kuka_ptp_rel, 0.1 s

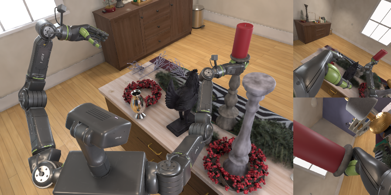R joints 68 26 -10 54 125 62 -26, 684 -592 462, 85 -51 13, -51 -86 -6, 0, tips 15 47 122, 21 52 125, 5 49 124, -12 44 120, -28 56 108. L joints 119 25 -50 62 -84 86 -111, 510 58 678, -5 -82 -57, -100 3 4, 90, tips 15 6 124, 21 -98 127, 4 -100 125, -13 -100 122, -28 -100 105. Torso joints 423. Camera -369 -259 1110, 75 13 -65, 9 -99 -10

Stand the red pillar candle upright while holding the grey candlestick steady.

R: PTP_REL {A1 0.20, A2 0.04, A3 -0.09, A4 -0.33, A5 0.05, A6 -0.11, A7 0.09}
L: PTP_REL {A1 0.15, A2 -0.26, A3 -0.06, A4 -0.43, A5 -0.05, A6 0.03, A7 -0.14}
L: GRIP(90.0)
SET_torso({t1 -0.9})
